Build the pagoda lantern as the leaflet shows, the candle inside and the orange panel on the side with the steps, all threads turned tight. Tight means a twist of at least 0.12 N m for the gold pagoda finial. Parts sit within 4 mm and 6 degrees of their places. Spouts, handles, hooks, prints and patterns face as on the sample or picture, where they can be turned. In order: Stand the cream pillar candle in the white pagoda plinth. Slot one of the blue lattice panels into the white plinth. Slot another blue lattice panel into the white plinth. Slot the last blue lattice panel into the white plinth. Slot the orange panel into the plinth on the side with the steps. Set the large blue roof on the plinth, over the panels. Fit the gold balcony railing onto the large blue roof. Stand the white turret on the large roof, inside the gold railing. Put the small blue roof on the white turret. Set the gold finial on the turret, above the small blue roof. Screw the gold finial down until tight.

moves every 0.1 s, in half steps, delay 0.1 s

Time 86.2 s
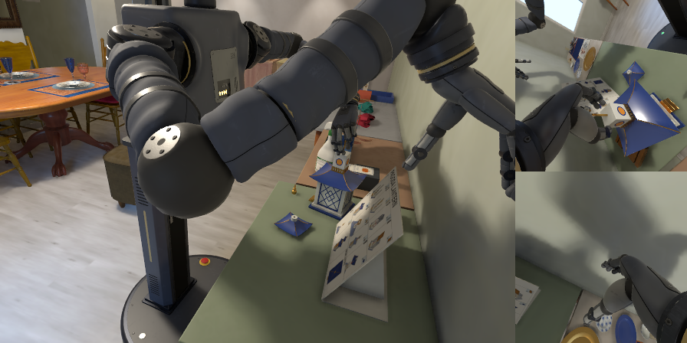C527 R568537339500600500592500461096t515488623i521606624m504606625r487607622l472604602e484531318 L574586478529594479557501582046t514484624i523422625m507422625r490459557l478458551e531521567

L445436454510504512500l500501503
L430488439513506515500r500500502l501502503
L427542433514506517500r500500502l501501503e554546462
L431582438513504515500r500500502e552556456
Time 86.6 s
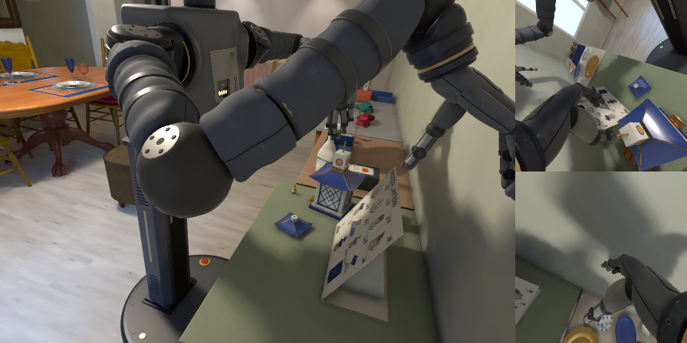C527 R568537339500600500592500461096t515488623i521606624m504606625r487607622l472604602e484531318 L564574470521596484559501581053t515488624i523419625m507419625r490460562l478461556e535523565

L441598446510504512500r500500502l500500502e545562454
L443606451508504512500r500500502
L445606454509504511500r500500502
L447606453509504511500
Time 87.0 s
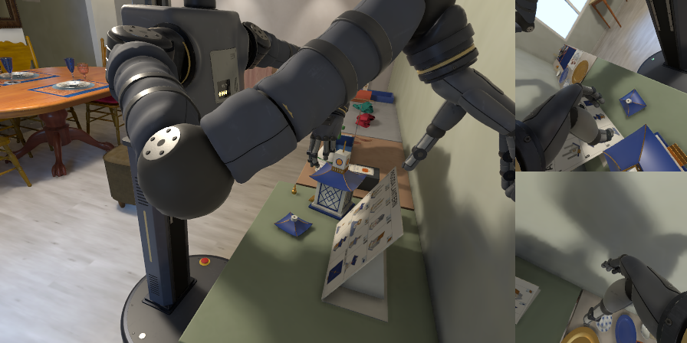C527 R568537339500600500592500461096t515488623i521606624m504606625r487607622l472604602e484531318 L551594458510599492562500579053t515488624i523419625m507419625r490460565l479461559e546537555

L447604453509504511500
L456596461508504509500
L467584473505504506500
L479564484503502503500
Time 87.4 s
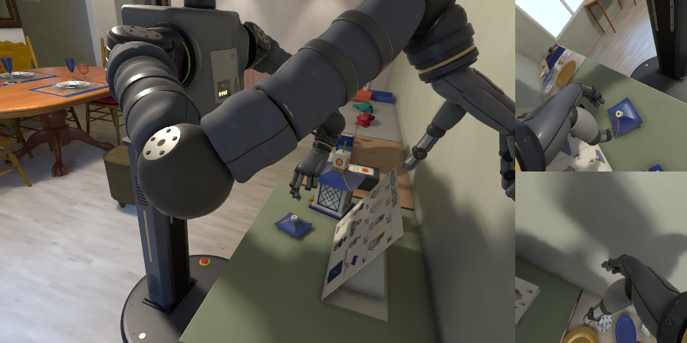C527 R568537339500600500592500461096t515488623i521606624m504606625r487607622l472604602e484531318 L540616448502600498564500577053t515488624i523419625m507419625r490460566l479461559e550552543

L489542491501500502500
L496520495
hold
hold
